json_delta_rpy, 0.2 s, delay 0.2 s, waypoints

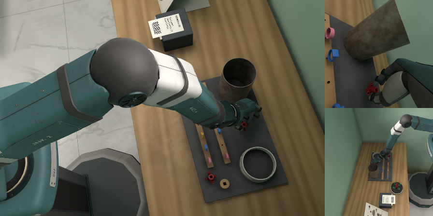R 665 47 54, 19 -31 -93, 86 50 1, 22, tips 15 27 125, 22 54 125, 4 74 125. Base. Camera 418 -187 945, 1 36 -93, 97 -22 -8

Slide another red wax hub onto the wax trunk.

{"arm": {"position": {"x": -54.0, "y": 27.3, "z": 21.7}, "rotation": {"roll": 0.1, "pitch": 0.0, "yaw": 0.2}, "grip": 0.07, "thumb": {"thumb_x": 0.7, "thumb_y": 3.5, "thumb_z": 0.1}, "index": {"index_x": -0.5, "index_y": -3.6, "index_z": -1.3}, "middle": {"middle_x": 0.0, "middle_y": 0.1, "middle_z": 0.0}}, "base": {"forward": -0.1, "left": 0.0, "turn_left": 0.0}}
